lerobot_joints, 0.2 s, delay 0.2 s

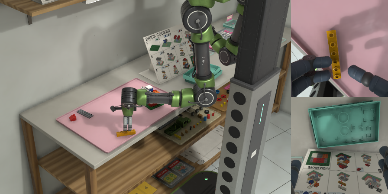R joints 16 6 115 -38 -102 -126, 464 -400 997, 0 0 -100, -9 100 0, 126, tips 0 -75 146, 12 74 147, -12 74 147. L joints 43 -16 109 41 -87 93, 344 364 826, 4 2 -100, 72 -69 1, 24, tips 0 21 130, 12 -20 131, -12 -20 131. Torso joints 701. Base. Camera -833 1528 2034, 57 -63 -53, -74 -68 1
{"right_j1.pos": 16.0, "right_j2.pos": 6.4, "right_j3.pos": 115.0, "right_j4.pos": -37.9, "right_j5.pos": -101.6, "right_j6.pos": -125.7, "right_grip.pos": 100, "right_thumb_x.pos": 0.0, "right_thumb_y.pos": -74.9, "right_thumb_z.pos": 145.6, "right_index_x.pos": 11.5, "right_index_y.pos": 73.7, "right_index_z.pos": 146.7, "right_middle_x.pos": -11.5, "right_middle_y.pos": 73.7, "right_middle_z.pos": 146.7, "left_j1.pos": 42.7, "left_j2.pos": -16.2, "left_j3.pos": 108.5, "left_j4.pos": 40.7, "left_j5.pos": -87.3, "left_j6.pos": 92.6, "left_grip.pos": 19, "left_thumb_x.pos": 0.0, "left_thumb_y.pos": 21.0, "left_thumb_z.pos": 129.5, "left_index_x.pos": 11.5, "left_index_y.pos": -19.5, "left_index_z.pos": 130.5, "left_middle_x.pos": -11.5, "left_middle_y.pos": -19.7, "left_middle_z.pos": 130.6, "t1.pos": 701.2, "forward.pos": 0.0, "left.pos": 0.0, "turn_left.pos": 0.0}

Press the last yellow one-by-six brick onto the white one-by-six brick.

{"right_j1.pos": 16.0, "right_j2.pos": 6.4, "right_j3.pos": 115.0, "right_j4.pos": -37.9, "right_j5.pos": -101.6, "right_j6.pos": -125.7, "right_grip.pos": 100, "right_thumb_x.pos": 0.0, "right_thumb_y.pos": -74.8, "right_thumb_z.pos": 145.6, "right_index_x.pos": 11.5, "right_index_y.pos": 73.6, "right_index_z.pos": 146.7, "right_middle_x.pos": -11.5, "right_middle_y.pos": 73.6, "right_middle_z.pos": 146.7, "left_j1.pos": 43.5, "left_j2.pos": -15.7, "left_j3.pos": 106.7, "left_j4.pos": 39.0, "left_j5.pos": -81.9, "left_j6.pos": 101.5, "left_grip.pos": 19, "left_thumb_x.pos": 0.0, "left_thumb_y.pos": 21.3, "left_thumb_z.pos": 129.6, "left_index_x.pos": 11.5, "left_index_y.pos": -19.7, "left_index_z.pos": 130.5, "left_middle_x.pos": -11.5, "left_middle_y.pos": -19.8, "left_middle_z.pos": 130.6, "t1.pos": 701.2, "forward.pos": 0.2, "left.pos": -0.1, "turn_left.pos": 0.0}
